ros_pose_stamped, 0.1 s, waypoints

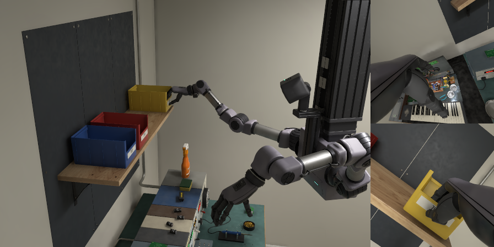R 647 -727 54, 61 -13 -79, 77 -18 62, 3, tips 15 34 124, 21 54 125, 5 49 123, -11 48 121, -30 55 109. L 592 425 17, 0 0 -100, -100 0 0, 96, tips 15 12 123, 26 -105 124, 5 -106 125, -16 -106 122, -40 -102 103. Base. Camera 920 1400 705, -16 -92 -35, -98 17 0
right_pose: {position: {x: 0.6469, y: -0.7275, z: 0.0542}, orientation: {x: 0.739, y: 0.589, z: 0.208, w: 0.253}}
right_gripper: {position: 0.0027}
right_thumb: {thumb_x: 0.0152, thumb_y: 0.0339, thumb_z: 0.1237}
right_index: {index_x: 0.0210, index_y: 0.0541, index_z: 0.1249}
right_middle: {middle_x: 0.0050, middle_y: 0.0492, middle_z: 0.1231}
right_ring: {ring_x: -0.0108, ring_y: 0.0480, ring_z: 0.1213}
right_little: {little_x: -0.0296, little_y: 0.0545, little_z: 0.1090}
left_pose: {position: {x: 0.5922, y: 0.4247, z: 0.0166}, orientation: {x: -0.707, y: 0.707, z: 0.000, w: 0.000}}
left_gripper: {position: 0.0960}
left_thumb: {thumb_x: 0.0150, thumb_y: 0.0120, thumb_z: 0.1231}
left_index: {index_x: 0.0259, index_y: -0.1054, index_z: 0.1244}
left_middle: {middle_x: 0.0050, middle_y: -0.1062, middle_z: 0.1253}
left_ring: {ring_x: -0.0161, ring_y: -0.1063, ring_z: 0.1217}
left_little: {little_x: -0.0397, little_y: -0.1020, little_z: 0.1032}
base: {forward: 0.0000, left: 0.0000, turn_left: 0.000}

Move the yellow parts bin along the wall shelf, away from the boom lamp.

right_pose: {position: {x: 0.6487, y: -0.7288, z: 0.0483}, orientation: {x: 0.737, y: 0.588, z: 0.210, w: 0.259}}
right_gripper: {position: 0.0000}
right_thumb: {thumb_x: 0.0183, thumb_y: 0.0591, thumb_z: 0.1135}
right_index: {index_x: 0.0201, index_y: 0.0403, index_z: 0.1190}
right_middle: {middle_x: 0.0050, middle_y: 0.0453, middle_z: 0.1209}
right_ring: {ring_x: -0.0108, ring_y: 0.0459, ring_z: 0.1202}
right_little: {little_x: -0.0297, little_y: 0.0537, little_z: 0.1088}
left_pose: {position: {x: 0.5924, y: 0.4245, z: 0.0167}, orientation: {x: -0.707, y: 0.707, z: 0.000, w: 0.000}}
base: {forward: 0.0000, left: -0.0009, turn_left: 0.000}
